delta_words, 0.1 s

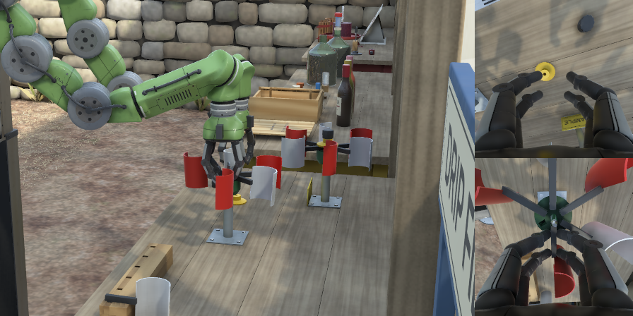R -24 548 1773, 3 100 -2, 98 -3 -19, 6, tips 18 -11 147, 18 11 147, -18 11 147, -18 -12 147. L 5 608 2115, 0 100 0, 49 0 87, 37, tips 19 27 147, 18 -26 147, -18 -26 147, -18 26 146. Base. Camera 718, 0 27 96, 100 -1 0

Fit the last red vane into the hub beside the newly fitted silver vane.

R right 0 tipaway 0 open 2t500499500i500501500m500501500r500498500 L right 0 open 1t500500500i500500500m500499500r500500500 B500500500
